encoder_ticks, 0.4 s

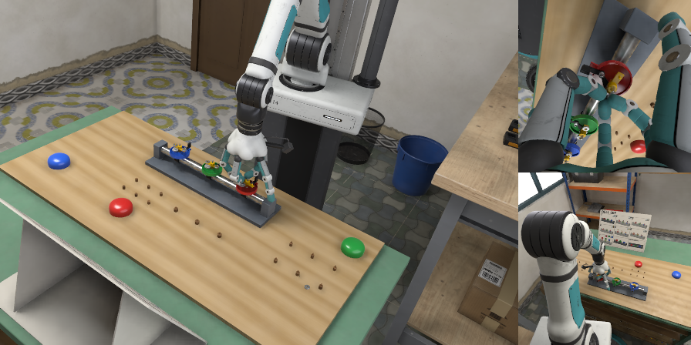R joints 3 16 126 0 37 39, 474 -20 88, 0 0 -100, 74 -67 0, 7, tips 0 -10 132, 93 -31 143, 7 10 133, -7 10 133, -102 -33 139. Torso joints 602. Base. Camera 1396 268 812, -78 -21 -58, -34 93 12
2082,2234,3484,2051,2473,2492,7,0,-10,132,93,-31,143,7,10,133,-7,10,133,-102,-33,139,602,0,0,2048

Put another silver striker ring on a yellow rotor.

2085,2235,3482,2051,2474,2489,0,0,-7,130,93,-31,143,4,8,130,-4,8,130,-101,-33,139,602,0,0,2048
